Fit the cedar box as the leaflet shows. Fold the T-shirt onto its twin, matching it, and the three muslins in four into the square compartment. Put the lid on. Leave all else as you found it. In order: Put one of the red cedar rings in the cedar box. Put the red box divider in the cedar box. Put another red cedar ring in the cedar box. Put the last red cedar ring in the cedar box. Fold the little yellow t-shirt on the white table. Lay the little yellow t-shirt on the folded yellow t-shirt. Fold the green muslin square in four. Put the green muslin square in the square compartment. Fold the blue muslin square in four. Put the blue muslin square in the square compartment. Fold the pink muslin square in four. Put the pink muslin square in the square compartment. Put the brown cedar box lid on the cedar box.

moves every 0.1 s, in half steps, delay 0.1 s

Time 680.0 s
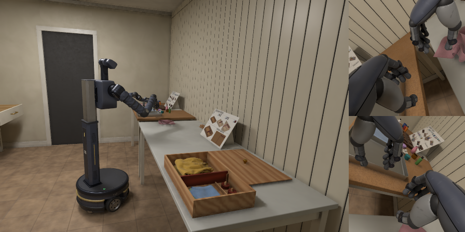C512 R451615859503597526513474596035t515522624i521572625m504572625r488573622l472574609e432606752 L428615876524597510411526463035t515478624i521428626m504428625r487428621l472426609e317590881

L497498500 B516498453
B514498458
R496498501 B513499463
B511499469
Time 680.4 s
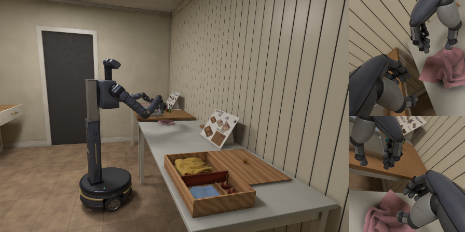C512 R471616842507597525528474592035t515522624i521572625m504572625r488573622l472574609e436606740 L451615863525597506406526477035t515478624i521428626m504428625r487428621l472426609e343590886

B509499475
R499500501 B506499480
L497498500 B504499487
R496498502 L496498502 B502499492
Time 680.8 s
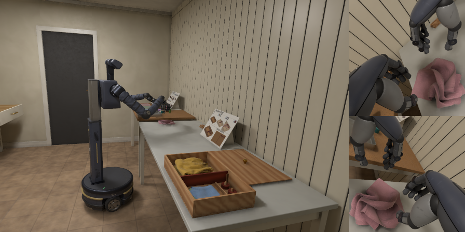C512 R482616833509597524536474590035t515522624i521572625m504572625r488573622l472574609e437606733 L463615854525597504405526485035t515478624i521428626m504428625r487428621l472426609e357590886

hold
hold
hold
B500500500 E496501
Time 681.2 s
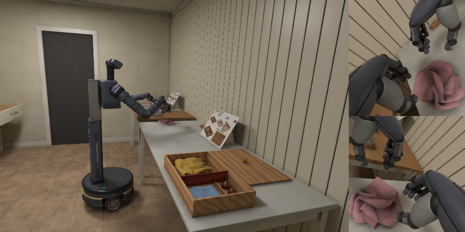C512 R482616832509597524536474590035t515522624i521572625m504572625r488573622l472574609e437606733 L464615854526597503404526486035t515478624i521428626m504428625r487428621l472426609e358590886

E478504
E450509
E424513
E414515
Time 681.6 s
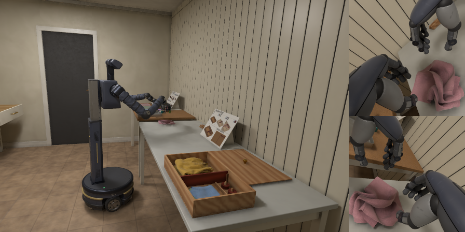C512 R482616832509597524536474590035t515522624i521572625m504572625r488573622l472574609e437606733 L464615854526597503404526486035t515478624i521428626m504428625r487428621l472426609e358590886

E426513
E454508
hold
hold
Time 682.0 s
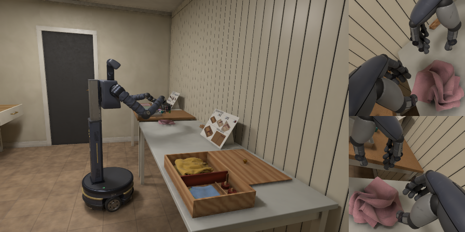C512 R482616832509597524536474590035t515522624i521572625m504572625r488573622l472574609e437606733 L464615854526597504404526486035t515478624i521428626m504428625r487428621l472426609e358590886

hold
hold
hold
hold
R497500489505502505500t500494500i500506500m500506500r500506500l500506500 L506506508499494502500i500501500r500502500l500503500
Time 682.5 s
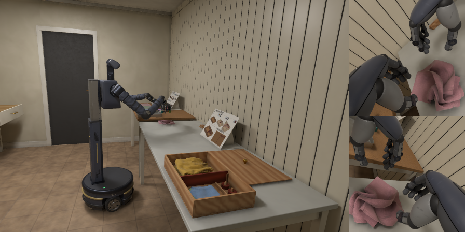C512 R482616832509597524536474590035t515522624i521572625m504572625r488573622l472574609e437606733 L464615854526597504404526486035t515478624i521428626m504428625r487428621l472426609e358590886

R496498478509504511500t500493500i500507500m500507500r500507500l500508500 L515514515498486506500t500493499i500505499m500502499
R494498463512506516500i500506500r500506500 L525522524495478509500t500498500i500503500m500502500l500502500
R492498454517506521500t500497500 L531528530495474511500t501492498i500504499m500502499
R491498450518506524500 L534532533494472513500t500501500i500499500m500501500
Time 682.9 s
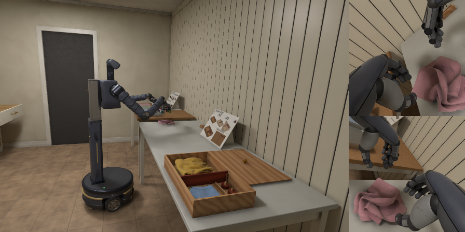C512 R480615825499594533543470585049t515515624i521579625m504579625r488580622l472582609e435610726 L469620859519598504406519471028t515474624i521432625m504430625r487430621l472428609e363591883

R489498451518508526500 L534532535494470513500i500499500
R489498451518508526500 L532530534495470511500
R489498451518508524500 L532530534495470511500t500502501
R489498451518508524500 L534532535495470511500
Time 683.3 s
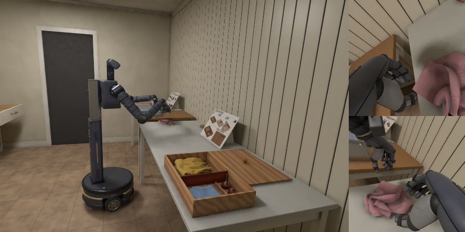C512 R477614814484587546554468578049t515515624i521579625m504579625r488580622l472582609e429615716 L476627867508600502414508449030t515475624i521431625m504430625r487430621l472428609e373590875

R491500452518508524500 L534534535497472512500
R491502452518506524500 L529538529497476510500
R489500451518506524500 L526542524498482508500
R489500451518508524500 L519544520499488504500
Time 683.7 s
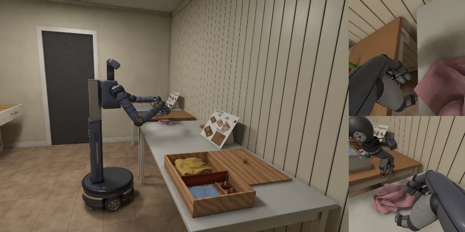C512 R475614805474577558563468571049t515515624i521579625m504579625r488580622l472582609e424618709 L481635873501600500424500435030t515476624i521431625m504430625r487430621l472428609e380589869

R489500451518508524500 L513542514499494502500
R486500453518506526500 L510542509500498500500
R488500453516506523500 L510538507
R492500462514506518500 L507530504
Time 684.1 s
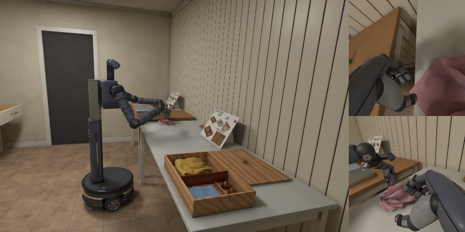C512 R472613794464561571573472562049t515515624i521579625m504579625r488580622l472582609e414622699 L485645876499600499426499432030t515476624i521431625m504430625r487430621l472428609e386588860

R494500476509504513500 L503520503
R497500489504502507500 L501512502
hold
L500500500
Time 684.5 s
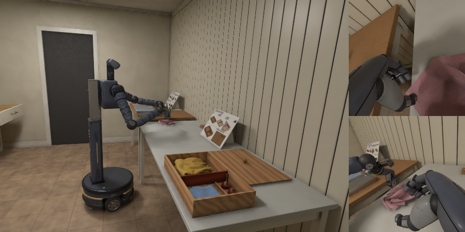C512 R471613790462555574577474559049t515515624i521579625m504579625r488580622l472582609e411623697 L485648876499600499426499432030t515476624i521431625m504430625r487430621l472428609e387589859

hold
L500500500
L500506500
L502510501
L502512501
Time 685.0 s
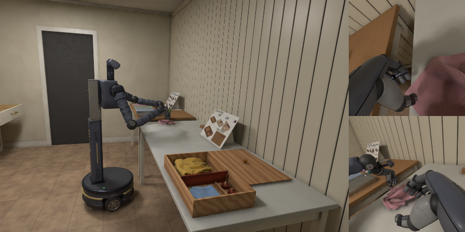C512 R471613790461555574576474559049t515515624i521579625m504579625r488580622l472582609e411623697 L486650876499600499426499432030t515476624i521431625m504430625r487430621l472428609e387589858

L502512499
L501514498
L501512498
L499508502
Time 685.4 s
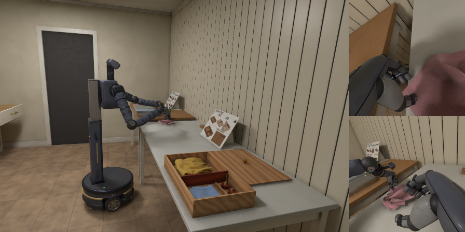C512 R471613790461555574576474559049t515515624i521579625m504579625r488580622l472582609e411623697 L486652876499600499426499432030t515476624i521431625m504430625r487430621l472428609e388589857

hold
hold
L498504499t500495500i500503501m500503501r500504500l500504500
L495504496i500504501m500504501r500505500l500505500
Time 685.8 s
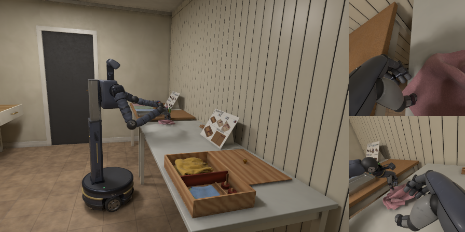C512 R471613790462555574576474559049t515515624i521579625m504579625r488580622l472582609e411623697 L486652876499600499426499432031t515476624i521431625m504431625r487430621l472428609e388589856

L495504496t500495500i500505500m500505500r500505500l500505500
L493504496t500495500i500508499m499506500r500505500l500505500
L493504496499500502500t500496500i500508499m499506500r500505500l500505500
L493504496t500496500i500506500m500505500r500505500l500505500
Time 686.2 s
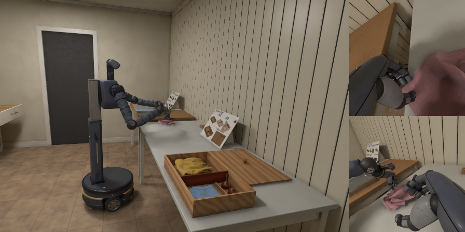C512 R471613790462555574576474559049t515515624i521579625m504579625r488580622l472582609e411623697 L485652875499600499426499432015t515468624i521439625m504438626r487438622l472436609e387590857

L495504496t500496500i500505500m500506500r500505500l501505500
L495504496t500496500i500505500m500506500r500505500l501505500
L495504496t500496500i500506500m500506500r500505500l500505500
L494504498499500502500t500496500i500506500m500506500r500505500l500505500
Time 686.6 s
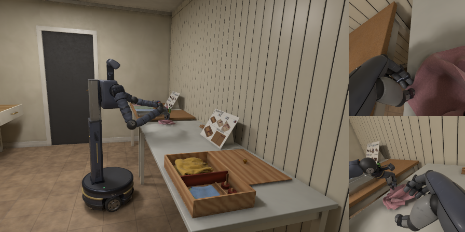C512 R471613790462555574576474559049t515515624i521579625m504579625r488580622l472582609e411623697 L484652874499600499426499432005t515464624i521444626m504444626r487443622l473442609e386591858

L496504499t500496500i500506500m500506500r500505500l500505500
Lt500495500i500507499m500506500r500505500l500505500
Lt500495500i500507498m500505499r500505500l500505500
Lt500493499r500505500l500504500
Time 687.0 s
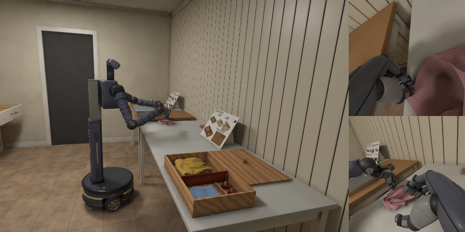C512 R471613790462555574576474559049t515515624i521579625m504579625r488580622l472582609e411623697 L484652874499600499426499433000t515462626i521449626m504451626r487450622l472449609e386591858

Lt501483494i499510496m501506497
Lt503470486i498517492m501509495
Lt505459478i497523489m502513493
hold
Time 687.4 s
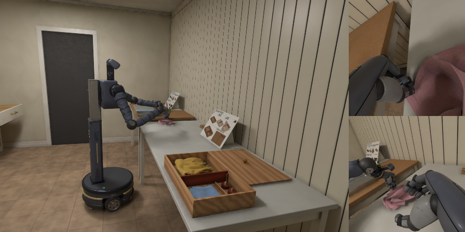C512 R471613790462555574576474559049t515515624i521579625m504579625r488580622l472582609e411623697 L484652874499600499426498433000t515460625i520449626m503452626r487453622l472451609e386591858

Li498524488
L498502499e500494506
L498496499t505461478e500494508
L499486498
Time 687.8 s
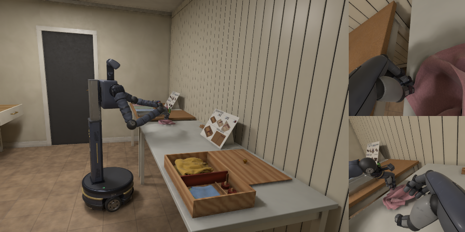C512 R471613790462555574576474559049t515515624i521579625m504579625r488580622l472582609e411623697 L484652874499600499426498433000t515459625i522449626m503453625r487453622l472451609e386591859

L500476494
R498500499 L498470491
L498470493
L500472494
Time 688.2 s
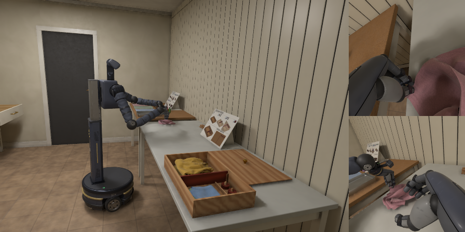C512 R471613790462555574576474559049t515515624i521579625m504579625r488580622l472582609e411623697 L483646872499600499426498432000t516459625i522449626m503454625r487453622l472451609e385590861

L500472494
L500474494
L499480496
L499488498
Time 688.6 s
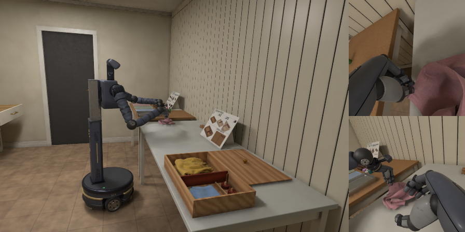C512 R471613790462555574576474559049t515515624i521579625m504579625r488580622l472582609e411623697 L483641871499600499426498433000t516459625i522449626m503454625r487453622l472451609e385589863

hold
hold
hold
L499486496501502498500
L497468489501506496500
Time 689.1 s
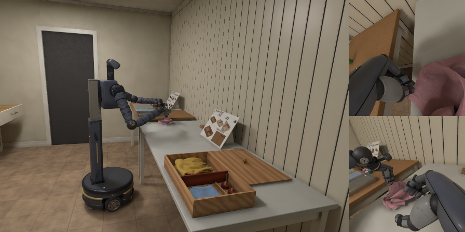C512 R471613790461555574576474559049t515515624i521579625m504579625r488580622l472582609e411623697 L483640871499600499426498433000t516459625i522449626m503454625r487453622l472451609e384588863

L494452486504508493500
L493442481507510491500
L493436479507512491500
L493436479504512493500e489484526
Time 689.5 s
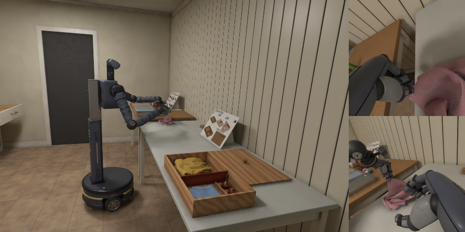C512 R471613790461555574576474559049t515515624i521579625m504579625r488580622l472582609e411623697 L482629867504600503422505438000t515459625i522449626m503454625r487453622l472451609e381588868

L493436481504512493500e491480524
L493436479507512491500e492484521
L491436479507512491500
L491436481507512491500
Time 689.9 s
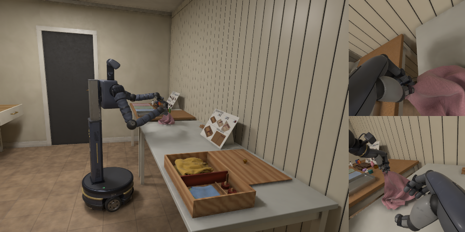C512 R471613790461555574576474559049t515515624i521579625m504579625r488580622l472582609e411623697 L481614863511599507417513446000t515459625i522449626m503453625r487453622l472451609e379584873

L489436480505512491500
L489438480505512491500
L487438480505512491500
L483438479505512491500
